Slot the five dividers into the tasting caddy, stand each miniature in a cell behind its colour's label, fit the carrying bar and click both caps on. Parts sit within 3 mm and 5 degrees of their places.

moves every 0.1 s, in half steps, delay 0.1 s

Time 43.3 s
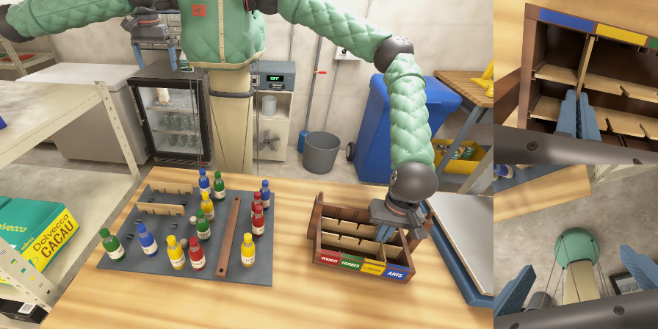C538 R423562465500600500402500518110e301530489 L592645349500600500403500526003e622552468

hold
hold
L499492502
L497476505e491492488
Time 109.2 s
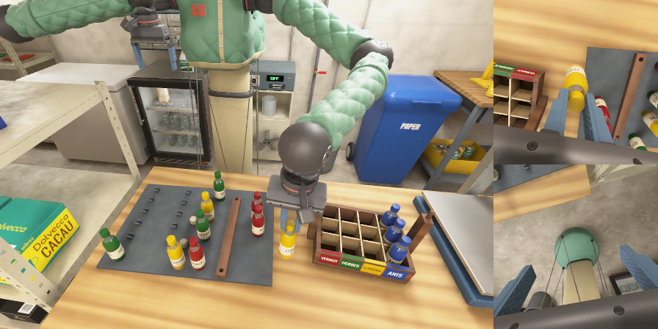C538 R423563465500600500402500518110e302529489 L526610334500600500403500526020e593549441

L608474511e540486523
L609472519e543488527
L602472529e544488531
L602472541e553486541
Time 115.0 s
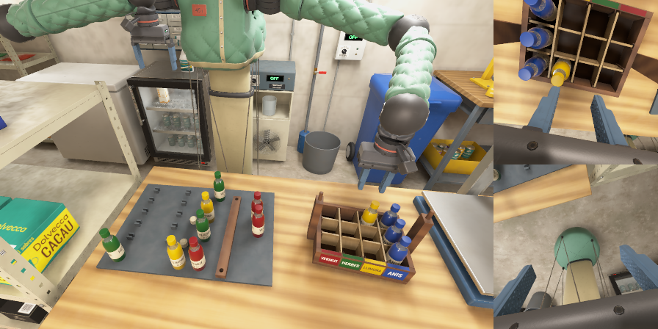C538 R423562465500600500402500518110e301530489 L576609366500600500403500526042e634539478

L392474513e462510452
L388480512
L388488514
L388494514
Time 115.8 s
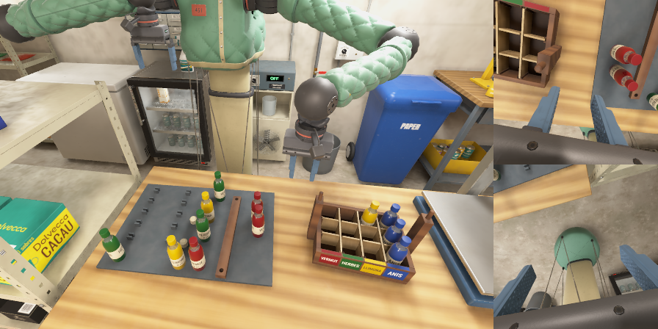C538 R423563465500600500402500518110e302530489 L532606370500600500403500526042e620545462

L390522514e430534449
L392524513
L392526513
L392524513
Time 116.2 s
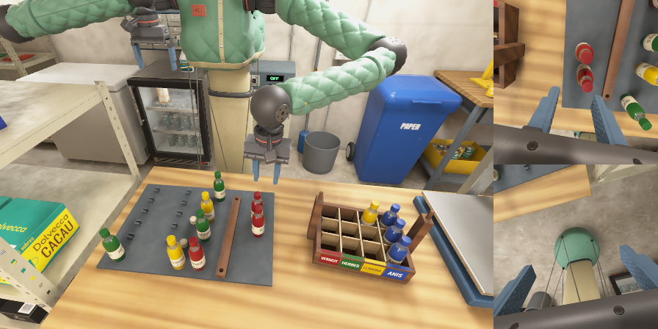C538 R423563465500600500402500518110e302530489 L506612373500600500403500526042e603553450

L394522513
L394524513e416530458
L398524514e417526460
L402522513e415526465
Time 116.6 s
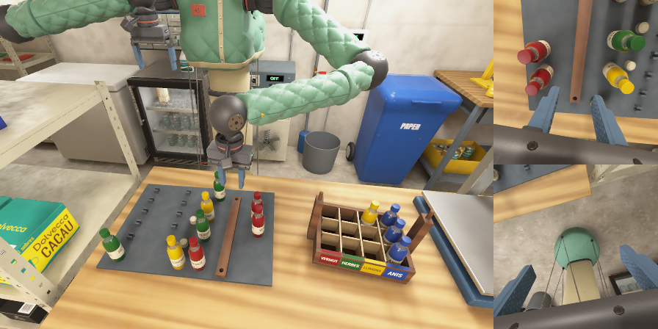C538 R423563465500600500402500518110e302530489 L486617375500600500403500525042e592558444

L418518511e426524473
L447510509
L473504506
hold
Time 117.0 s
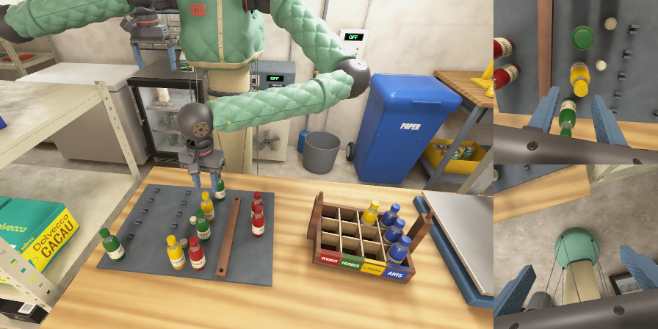C538 R422563465500600500402500518110e302529489 L468621377500600500403500526042e579562439

hold
hold
L500498502
hold
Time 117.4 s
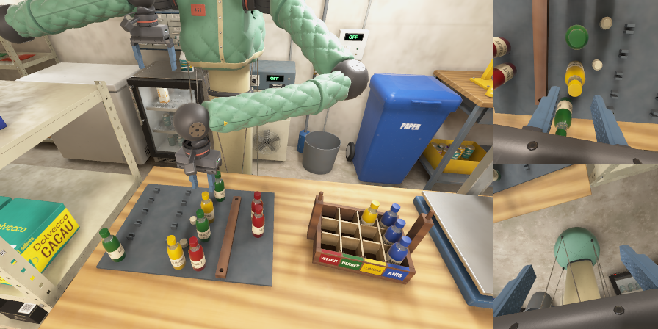C538 R422563465500600500402500518110e302529489 L467622377500600500403500526042e578562439

hold
L500498502
hold
L502498501
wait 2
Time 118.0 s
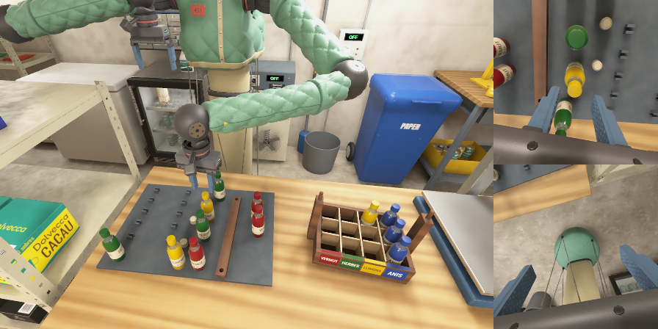C538 R422563465500600500402500518110e302529489 L467622377500600500403500526042e578562439

L500518502
L502536501
L503542503
L501534504
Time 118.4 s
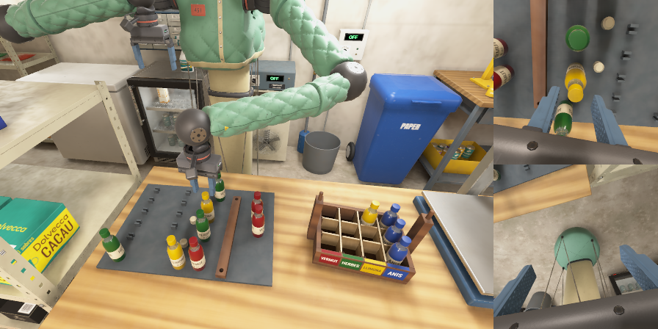C538 R422563465500600500402500518110e302529489 L468627376500600500403500526042e577565440

L500518502
hold
hold
hold
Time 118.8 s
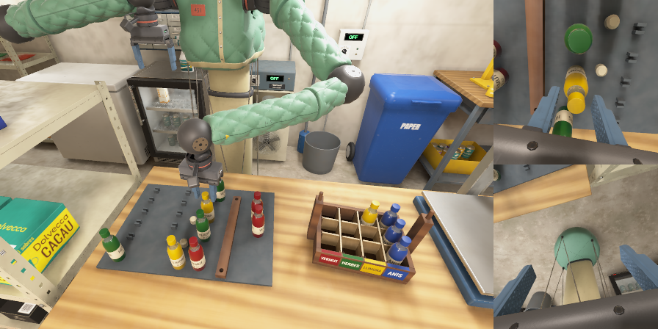C538 R422563465500600500402500518110e302529489 L468631377500600500403500526042e577566440

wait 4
L500496502500500500460
L500496502500500500460
L501496504498500500464
hold
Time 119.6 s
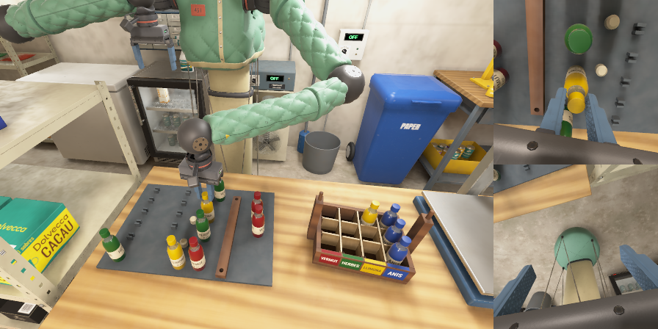C538 R422563465500600500402500518110e302529489 L468631376500600500403500526020e577566440

hold
hold
L500488502
L500470502
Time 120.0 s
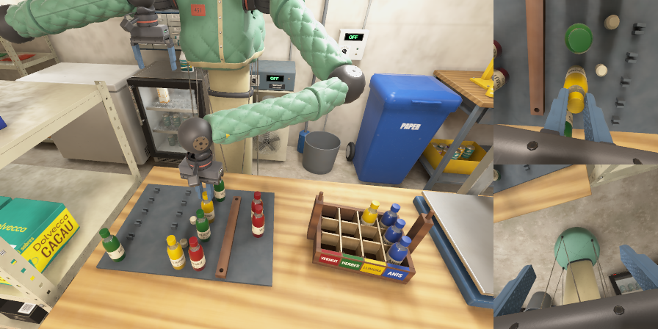C538 R422563465500600500402500518110e302529489 L468631377500600500403500526020e578566441

L508444500e497476486
L520416497
L540406495
L561410490
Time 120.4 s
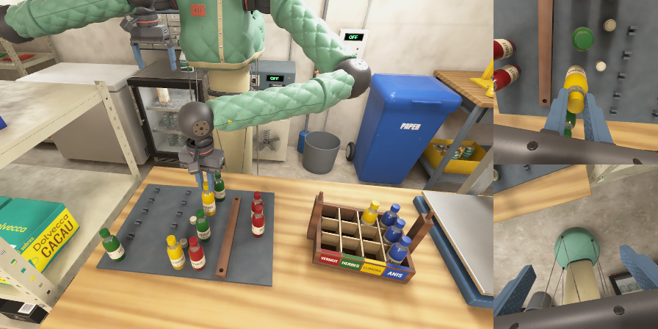C538 R422563465500600500402500518110e302529489 L472616376500600499403500526020e582559440

L577420488
L583428484
L588432483e544462512
L588436483e544462514
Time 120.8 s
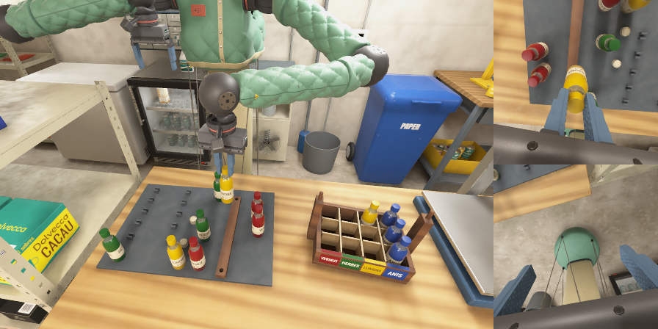C538 R423563465500600500402500518110e302530489 L489600372500600500403500526020e595551443

L592442482e543468518
L594450482e542472521
L595456484e540476523
L597458483e536474520
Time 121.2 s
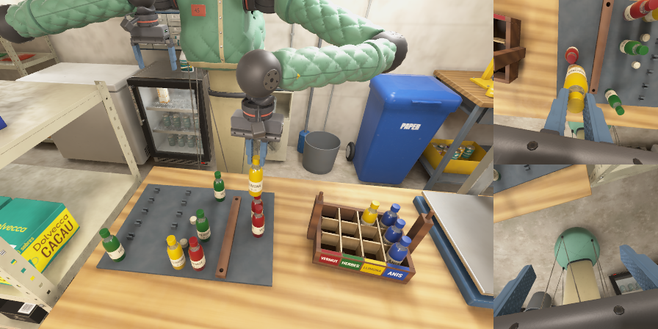C538 R423563465500600500402500518110e302529489 L508591368500600500403500526020e604545448

L596458481
L598456481
L598462481
L602470480
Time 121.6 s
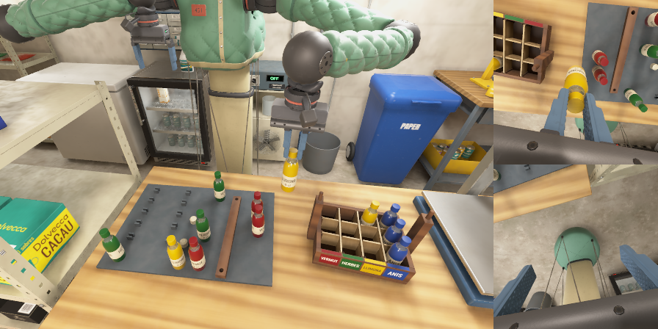C538 R423563465500600500402500518110e302530489 L532582363500600500403500526020e617538457

L603482482
L604490481e524488521
L601502482e518488516
L600516480
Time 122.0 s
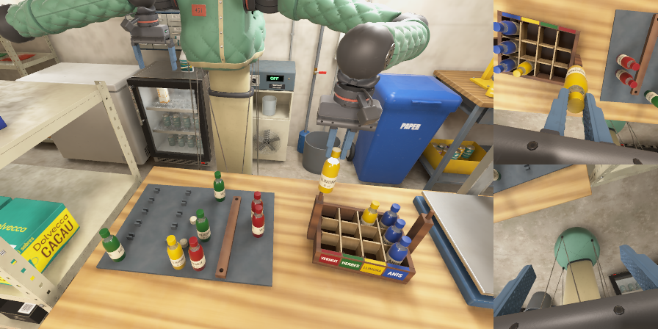C538 R423563465500600500402500518110e302530489 L552580359500600500403500526020e623535463

L594530482
L596542481
L587546483
L581546487
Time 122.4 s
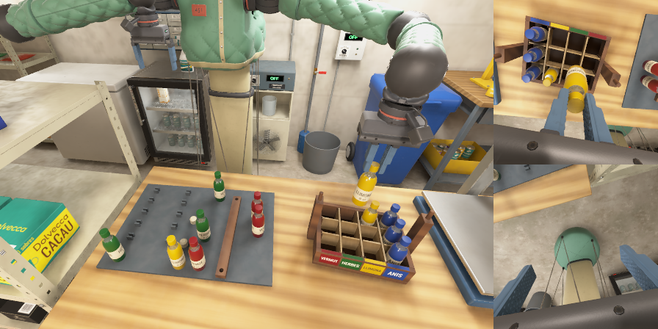C538 R423563465500600500402500518110e301530489 L573588354500600500403500526020e629535469

L563534489
L540522495
L518510500e488504484
L506500501
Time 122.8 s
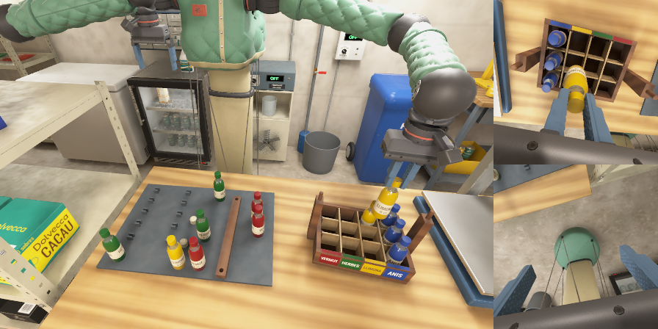C538 R423563465500600500402500518110e301530489 L586596352500600500403500526020e631536472

hold
hold
hold
hold
hold
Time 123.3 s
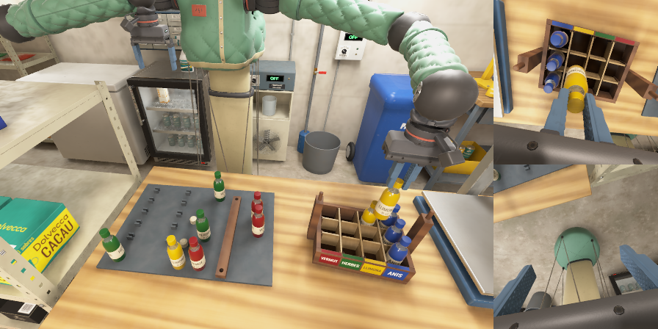C538 R423563465500600500402500518110e301530489 L586596352500600500403500526020e631536472

L497494503
L495494503
hold
hold
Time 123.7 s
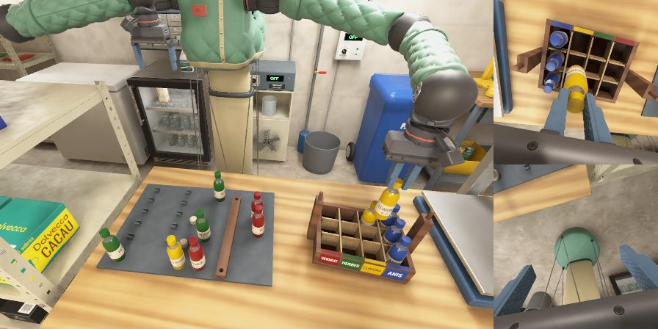C538 R423563465500600500402500518110e301530489 L586596352500600500403500526020e631536472

hold
L499508504
L500524502
L500550502
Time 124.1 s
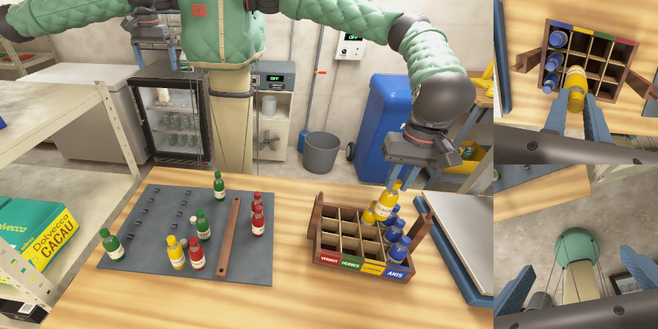C538 R423563465500600500402500518110e301530489 L586599352500600500403500526020e630537472

L499572502
L499584502
L499586502
L499578504e475530479
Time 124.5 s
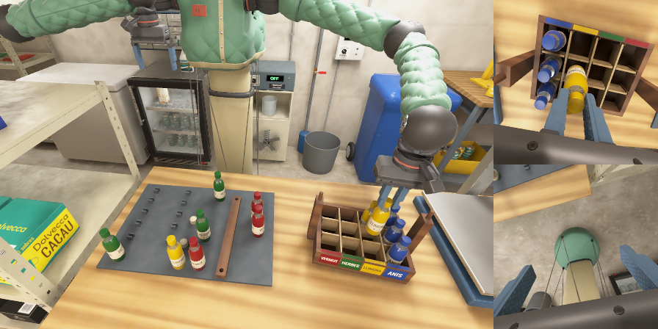C538 R423563465500600500402500518110e301530489 L586618352500600500403500526020e628543471

L499564504
L499544502
L497526503
L499506502
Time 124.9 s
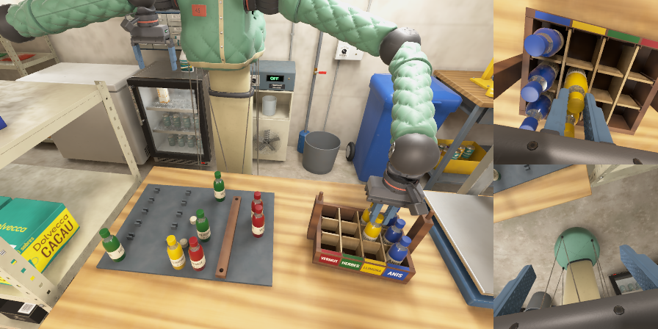C538 R423563465500600500402500518110e301530489 L586629352500600500403500526020e626547470

hold
hold
hold
L499498502502500500522
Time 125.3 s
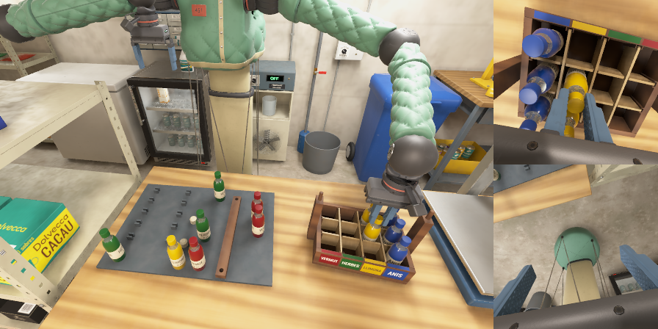C538 R423563465500600500402500518110e301530489 L586629352500600499403500526020e626547470

hold
L499498504
hold
L499484502
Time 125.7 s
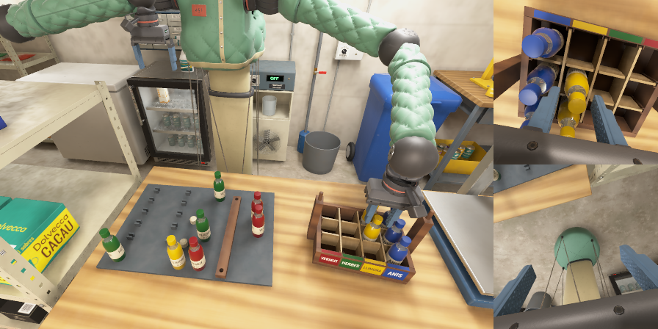C538 R423563465500600500402500518110e301530489 L586630352500600500403500526042e626547470

L497468503
L487444499
L474420494
L452422487
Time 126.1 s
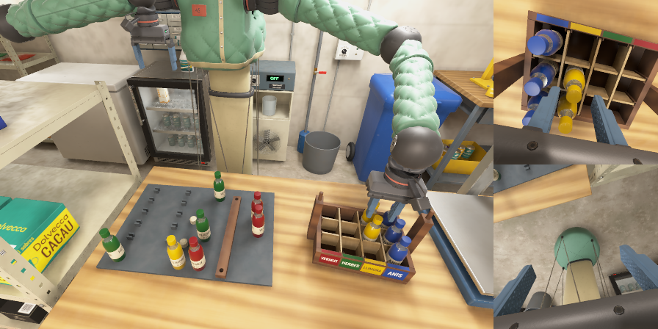C538 R423563465500600500402500518110e301530489 L584621351500600500403500526042e627545470

L423446479
L401472472e440508438
L392492470
L393500472
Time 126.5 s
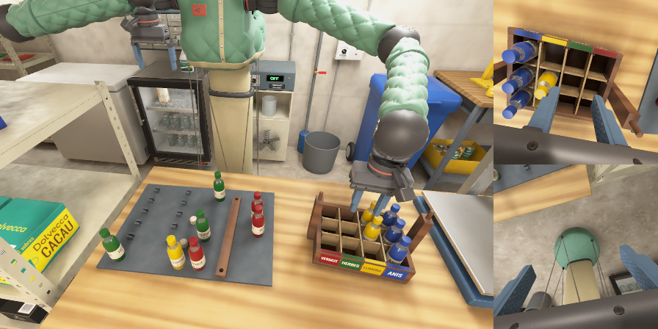C538 R423563465500600500402500518110e301530489 L564612345500600500403500526042e618544460

L394504478
L393500480
L391500483
L390502485e416516442
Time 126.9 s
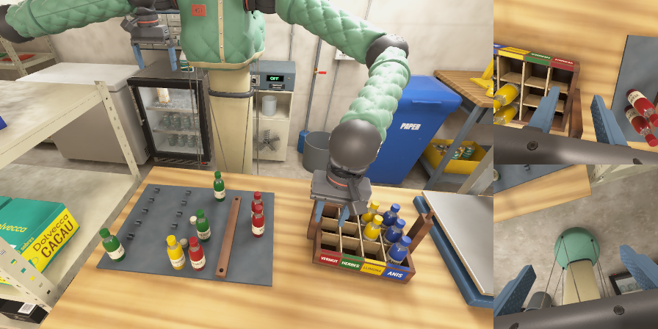C538 R423563465500600500402500518110e302529489 L541614339500600500403500526042e605549450

L390504487e415514444
L390502489e414518451
L389504492e413518455
L391502493e411514455
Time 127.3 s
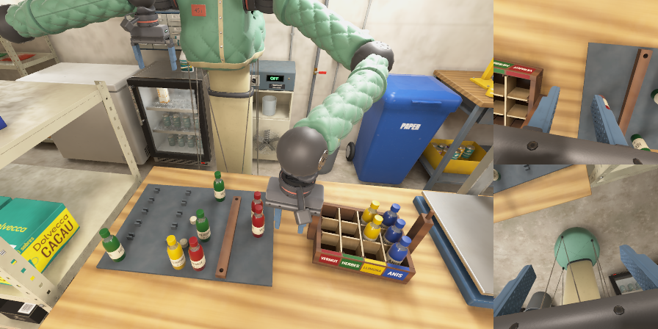C538 R423563465500600500402500518110e302529489 L520615336500600500403500526042e594550443

L390502497e407514456
L389502500e406516461
L391502501e405514463
L390502504e404514467
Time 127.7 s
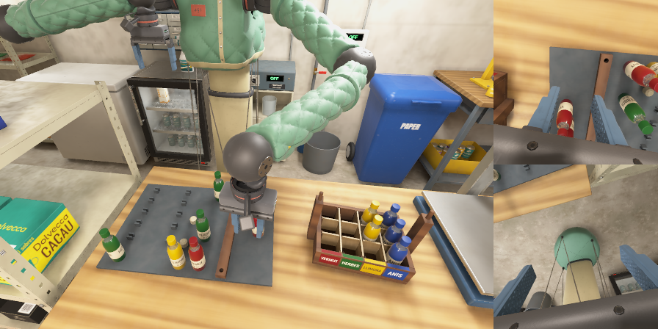C538 R423563465500600500402500518110e302529489 L497617335500600500403500526042e579553435

L386502507e400510468
L391504509
L391504509
L398508512
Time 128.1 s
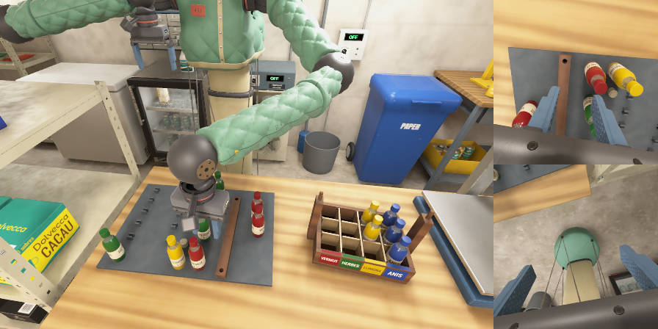C538 R422563465500600500402500518110e302529489 L470618336500600500403500526042e558555428

L401512515
L423512514e417508487
L449508510e436502491
L475502506
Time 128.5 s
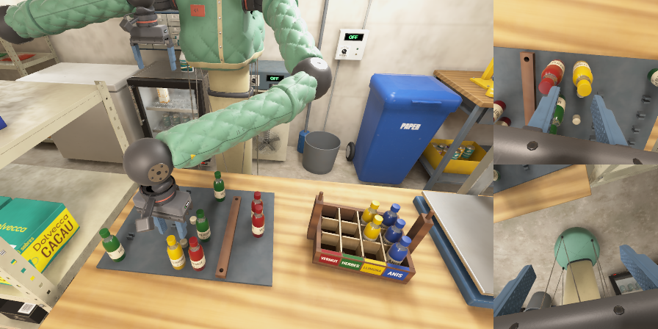C538 R422563465500600500402500518110e302529489 L452621338500600500403500526042e545557426

hold
hold
hold
hold
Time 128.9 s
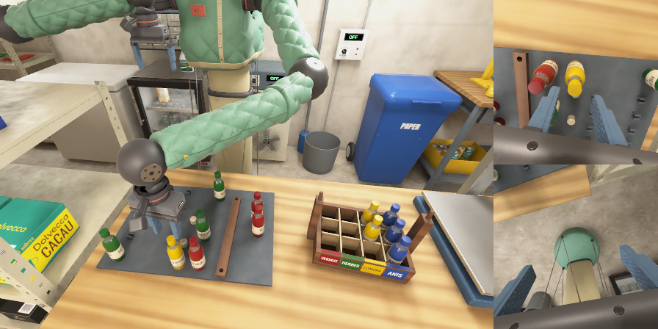C538 R422563465500600500402500518110e302529489 L451622338500600500403500526042e544557426

L500498502
hold
L504498501
hold
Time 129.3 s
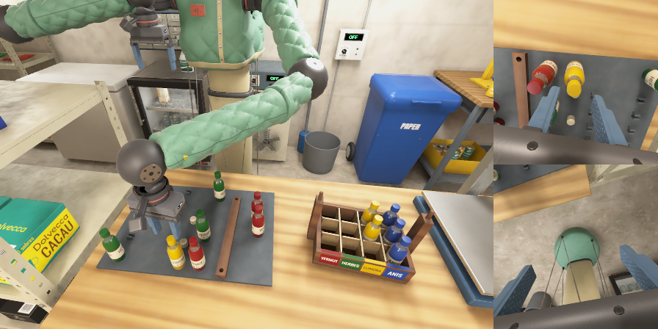C538 R422563465500600500402500518110e302529489 L451622338500600500403500526042e543557426

hold
hold
L503518503
L503536505
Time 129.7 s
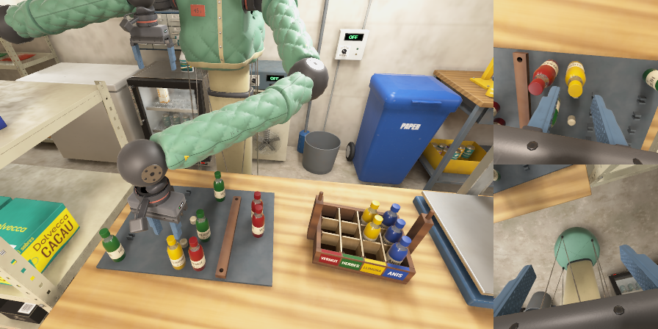C538 R422563465500600500402500518110e302529489 L451623338500600500403500526042e543558426

L503542505
L504534501
L502520501
hold
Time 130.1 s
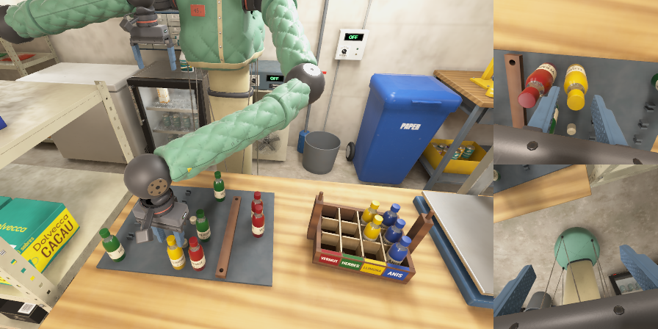C538 R422563465500600500402500518110e302529489 L451631339500600500403500526042e542561428

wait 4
L502496501
hold
L505496503
hold
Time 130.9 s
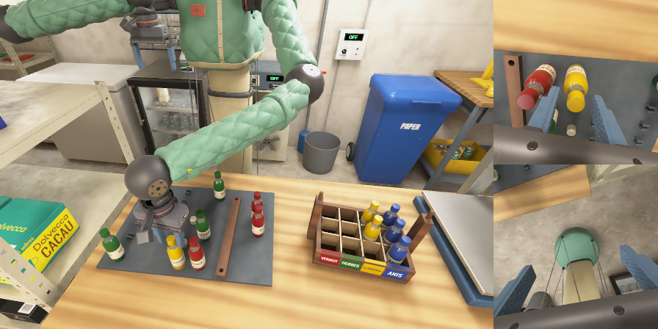C538 R422563465500600500402500518110e302529489 L451631338500600500403500526042e542561428

hold
L500496502
L500496502500500500460
L502496501500500500460
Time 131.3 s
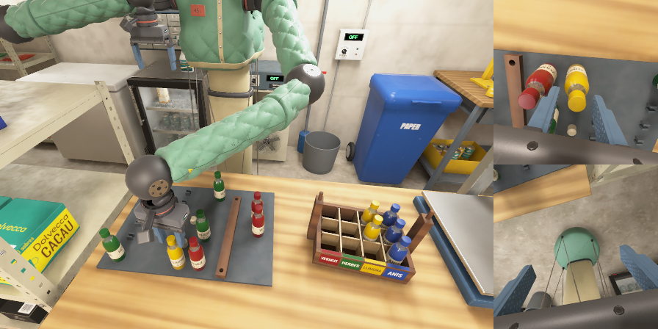C538 R422563465500600500402500518110e302529489 L452631339500600500403500526042e542561428

L502496501500500500460
L503496503500500500460
hold
hold
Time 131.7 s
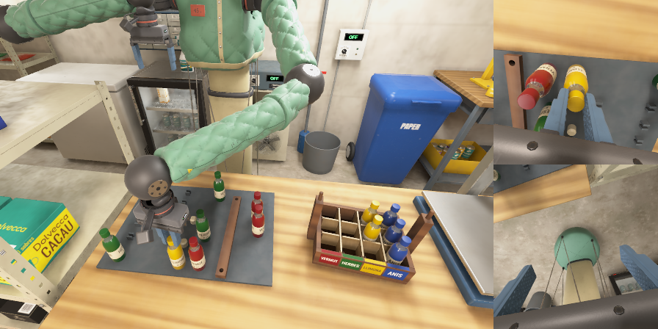C538 R422563465500600500402500518110e302529489 L452631339500600500403500526020e542561428

L502486501
L502468501
L502438501
L501410504e492462485
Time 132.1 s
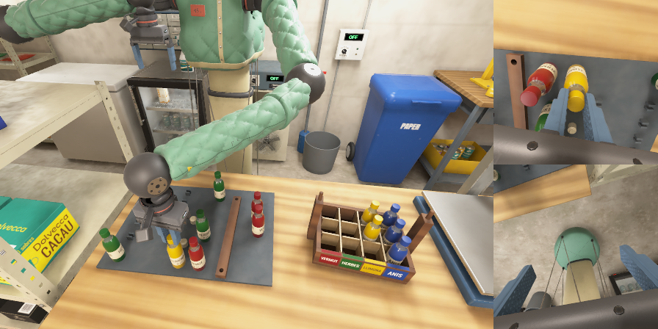C538 R422563465500600500402500518110e302529489 L452628338500600500403500526020e543560427

L503390503e494452483
L504384501e492450483
L522392497
L549404490
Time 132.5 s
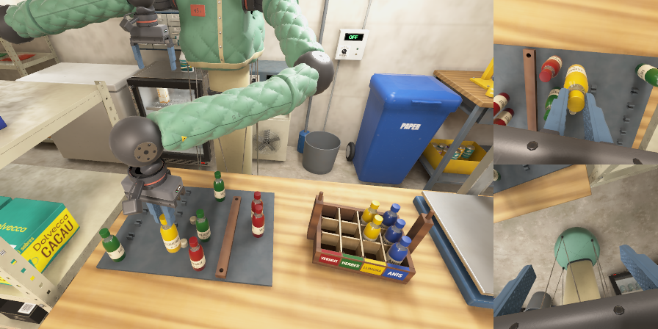C538 R422563465500600500402500518110e302529489 L452604339500600500403500526020e548548424

L576432484
L598464481
L610484480e550488511
L611496484
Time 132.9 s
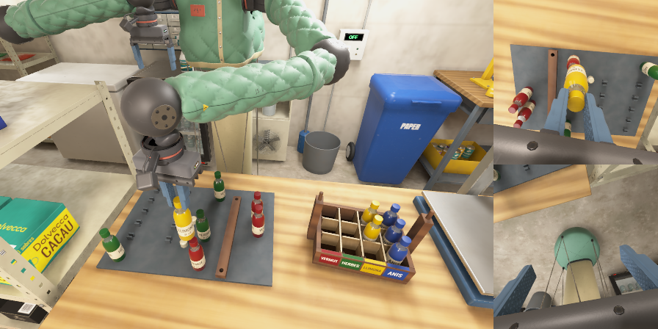C538 R422563465500600500402500518110e302529489 L467593335500600500403500526020e557545425

L614498485
L613498490
L611498492
L612500494e546496520
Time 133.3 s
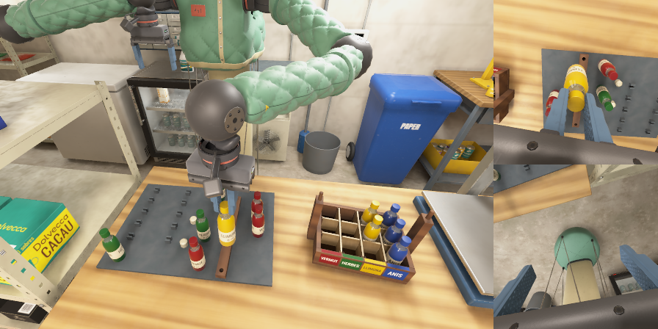C538 R422563465500600500402500518110e302529489 L494593331500600500403500526020e576543431

L610502496e543492518
L613500500
L608500503
L610498505
